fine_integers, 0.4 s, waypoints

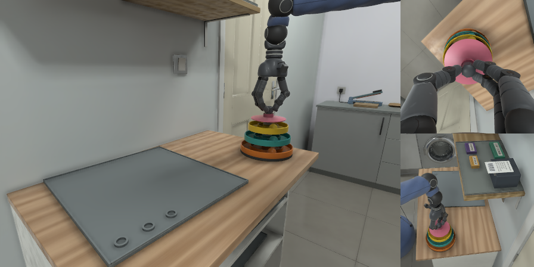R 701 -351 1031, -1 1 -100, 45 89 0, 23, tips 0 -23 176, 15 22 177, -15 22 177. Base. Camera 149 389 1167, 78 -57 -27, -59 -81 0
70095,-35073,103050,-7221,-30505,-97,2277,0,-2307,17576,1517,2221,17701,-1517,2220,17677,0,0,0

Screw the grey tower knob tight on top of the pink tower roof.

70174,-34900,102967,-18253,-25417,-89,783,0,-339,16778,1517,1008,17258,-1517,881,17204,8,1,3
